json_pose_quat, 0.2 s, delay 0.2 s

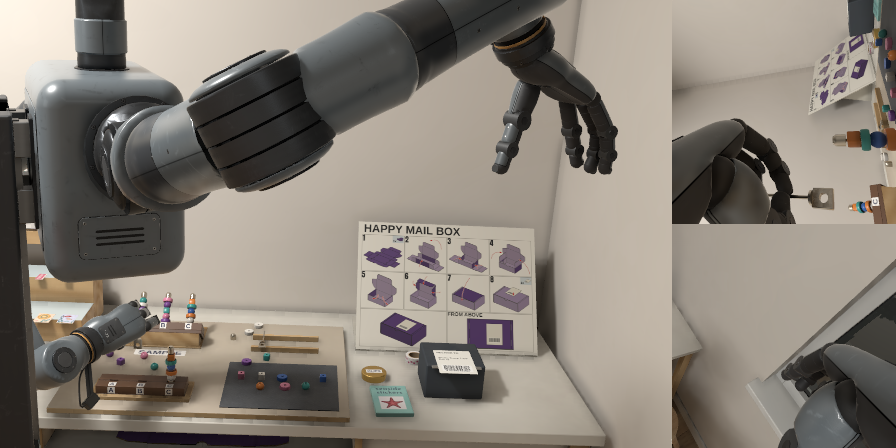R 497 -346 607, 0 0 -100, 100 0 0, 96, tips 17 -13 122, 29 106 123, 6 107 125, -18 107 121. L 147 345 156, 38 89 -27, -82 19 -54, 0, tips 17 -39 107, 24 -50 109, 6 -44 68, -13 -42 61. Base. Camera -92 -1062 782, 40 87 -28, 91 -40 5
{"right": {"position": [0.497, -0.346, 0.607], "rotation": [0.000, -0.707, -0.707, 0.000], "gripper": 0.096, "thumb": [0.017, -0.013, 0.122], "index": [0.029, 0.106, 0.123], "middle": [0.006, 0.107, 0.125], "ring": [-0.018, 0.107, 0.121]}, "left": {"position": [0.147, 0.345, 0.156], "rotation": [0.581, -0.614, 0.505, 0.172], "gripper": 0.000, "thumb": [0.017, -0.039, 0.107], "index": [0.024, -0.050, 0.109], "middle": [0.006, -0.044, 0.068], "ring": [-0.013, -0.042, 0.061]}, "base": [0.000, 0.000, 0.000]}

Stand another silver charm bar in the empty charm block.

{"right": {"position": [0.498, -0.346, 0.607]}, "left": {"position": [0.145, 0.346, 0.109], "rotation": [0.634, -0.581, 0.474, 0.191], "thumb": [0.018, -0.041, 0.105], "index": [0.024, -0.047, 0.107]}}
